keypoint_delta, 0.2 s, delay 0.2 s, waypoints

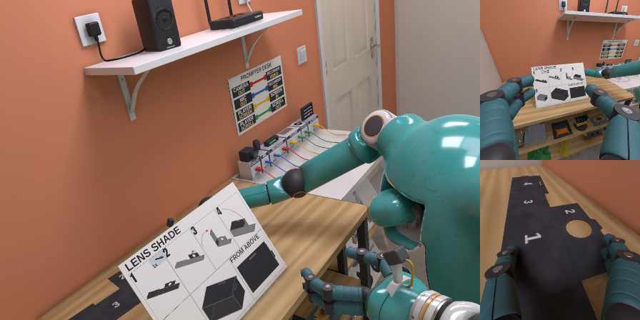R -402 790 1094, -77 49 -40, -49 -6 87, 126, tips 0 -75 146, 12 74 147, -12 74 147. L 71 428 512, -60 7 80, 80 6 60, 79, tips 0 49 145, 12 -47 147, -12 -47 147. Base. Camera 808, -7 40 91, 99 17 0

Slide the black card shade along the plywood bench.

R509511513503499498500499497t500500500i500500500m500500500 L500500500496500497504500502t500500501i500499500m500499500 B500500500
